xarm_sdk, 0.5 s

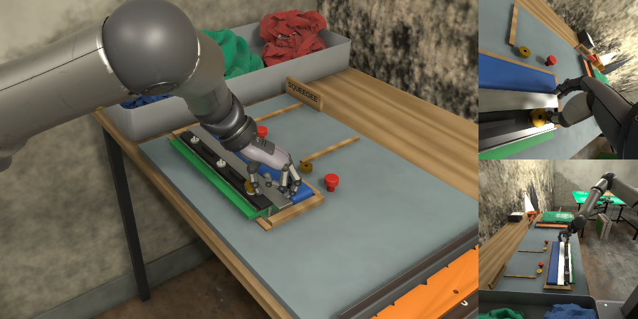R 490 -223 58, 0 0 -100, 74 -67 0, 33, tips 9 19 103, 20 65 105, 5 66 105, -9 34 55. Base. Camera 85 -756 582, 44 69 -57, 83 -55 -3
arm.set_servo_cartesian([490.0, -223.3, 58.3, -179.8, 0.1, 48.0])
arm.set_gripper_position(353)
arm.move_thumb(9.3, 19.4, 103.3)
arm.move_index(20.2, 65.0, 104.8)
arm.move_middle(4.9, 66.0, 105.2)
arm.move_ring(-8.6, 34.0, 55.3)
base.move(0.0, 0.0, 0.0)

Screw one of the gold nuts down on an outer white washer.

arm.set_servo_cartesian([482.9, -202.6, 57.9, -179.8, 0.1, 47.7])
arm.set_gripper_position(484)
arm.move_thumb(12.8, 6.4, 104.8)
arm.move_index(20.1, 64.4, 104.8)
arm.move_middle(4.9, 66.1, 105.1)
arm.move_ring(-8.6, 34.2, 54.7)
base.move(-0.2, 0.2, 0.0)
